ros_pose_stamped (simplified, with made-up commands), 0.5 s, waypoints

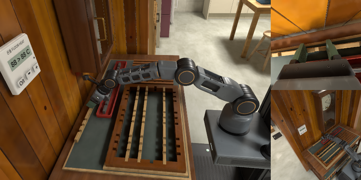R 791 6 822, 63 -2 -78, -3 -100 0, 59. Camera 455 761 1488, 11 -79 -61, -99 -12 -3
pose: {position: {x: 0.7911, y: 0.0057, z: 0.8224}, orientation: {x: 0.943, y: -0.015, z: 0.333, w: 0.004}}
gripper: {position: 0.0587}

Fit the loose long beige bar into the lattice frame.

pose: {position: {x: 0.7830, y: 0.0059, z: 0.8358}, orientation: {x: 0.943, y: -0.014, z: 0.333, w: 0.004}}
gripper: {position: 0.0482}
